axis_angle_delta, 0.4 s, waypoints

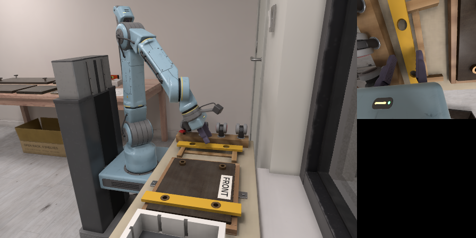R 394 -163 54, 47 1 -88, 0 -100 -1, 44. Camera 503 -885 388, -26 91 -33, 96 26 -4

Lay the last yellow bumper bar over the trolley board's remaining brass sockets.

position: 0.1 -0.1 -2.4; rotation: -0.08 0.70 0.71 0.1
